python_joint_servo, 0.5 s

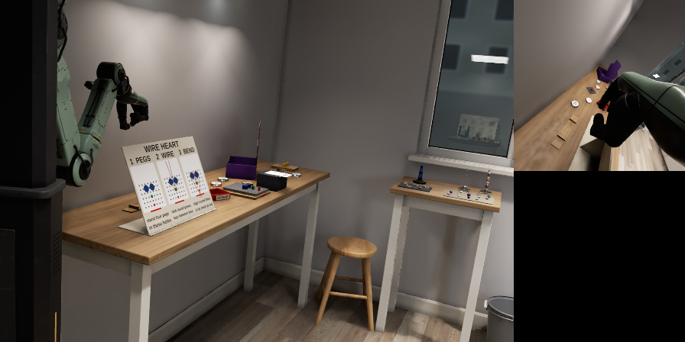R joints 13 15 131 -3 -96 6, 610 -112 320, 25 -3 -97, 91 -33 24, 4, tips 22 39 128, 24 73 130, 8 52 90, -13 48 80. Torso joints 764. Base. Camera -1205 -540 581, 98 -2 -20, 0 -100 9
arm.servo_j([0.230, 0.269, 2.293, -0.046, -1.670, 0.110])
arm.gripper.move(0.004)
arm.move_thumb(0.022, 0.039, 0.128)
arm.move_index(0.024, 0.073, 0.130)
arm.move_middle(0.008, 0.052, 0.090)
arm.move_ring(-0.013, 0.048, 0.080)
torso.move(0.764)
base.move(0.000, 0.000, 0.000)

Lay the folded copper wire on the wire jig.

arm.servo_j([0.081, 0.220, 2.098, -0.218, -1.548, 0.402])
arm.gripper.move(0.005)
arm.move_index(0.024, 0.072, 0.131)
arm.move_middle(0.007, 0.052, 0.090)
